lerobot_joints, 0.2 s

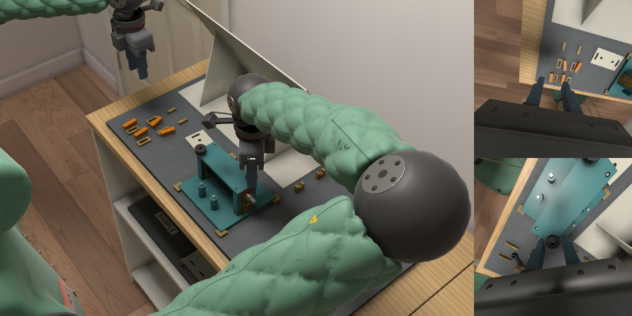R joints 133 22 -122 120 -60 62 117, 590 26 127, 1 -1 -100, 60 80 0, 33. L joints 103 80 -82 128 104 -104 53, 542 419 171, 0 -1 -100, 5 -100 1, 34. Torso joints 491. Camera 109 -620 1033, 39 56 -73, 82 -57 -1
{"right_j1.pos": 132.6, "right_j2.pos": 21.7, "right_j3.pos": -121.6, "right_j4.pos": 119.9, "right_j5.pos": -60.2, "right_j6.pos": 62.4, "right_j7.pos": 116.7, "right_grip.pos": 30, "left_j1.pos": 102.5, "left_j2.pos": 79.6, "left_j3.pos": -82.4, "left_j4.pos": 128.4, "left_j5.pos": 104.3, "left_j6.pos": -103.7, "left_j7.pos": 53.5, "left_grip.pos": 31, "t1.pos": 490.9}

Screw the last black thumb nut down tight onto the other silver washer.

{"right_j1.pos": 129.2, "right_j2.pos": 23.6, "right_j3.pos": -117.7, "right_j4.pos": 120.2, "right_j5.pos": -63.6, "right_j6.pos": 65.8, "right_j7.pos": 92.4, "right_grip.pos": 30, "left_j1.pos": 102.5, "left_j2.pos": 79.6, "left_j3.pos": -82.4, "left_j4.pos": 128.4, "left_j5.pos": 104.3, "left_j6.pos": -103.7, "left_j7.pos": 53.4, "left_grip.pos": 31, "t1.pos": 490.6}
